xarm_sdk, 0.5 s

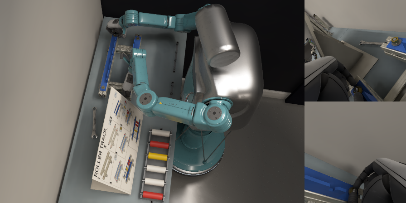R 522 -382 858, 0 0 -100, 89 -47 -1, 1, tips 17 34 106, 19 57 108, 6 43 64. L 423 -34 859, -1 0 -100, -29 -96 0, 8, tips 18 -30 106, 18 -64 108, 6 -43 74. Base. Camera 338 710 2365, -2 -42 -91, -100 -4 4
right.set_servo_cartesian([522.0, -382.0, 858.5, -179.7, -0.1, 62.3])
right.set_gripper_position(12)
right.move_thumb(17.4, 34.1, 106.4)
right.move_index(18.8, 57.5, 108.2)
right.move_middle(6.3, 43.4, 64.4)
left.set_servo_cartesian([422.7, -34.3, 859.4, 179.8, 0.3, -16.6])
left.set_gripper_position(74)
left.move_thumb(17.9, -30.2, 106.3)
left.move_index(17.6, -63.8, 108.1)
left.move_middle(6.1, -43.2, 73.5)
base.move(0.0, 0.0, 0.0)

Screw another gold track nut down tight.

right.set_servo_cartesian([521.3, -381.9, 858.5, -180.0, 0.3, 46.5])
right.set_gripper_position(4)
right.move_thumb(18.8, 40.1, 103.4)
right.move_index(19.4, 51.5, 105.2)
right.move_middle(6.2, 44.4, 63.3)
left.set_servo_cartesian([423.1, -33.9, 859.2, 179.8, 0.1, -15.9])
left.set_gripper_position(75)
left.move_thumb(17.9, -29.8, 106.3)
left.move_index(17.3, -63.6, 108.0)
left.move_middle(6.0, -43.8, 73.9)
base.move(-0.1, 0.1, 0.0)
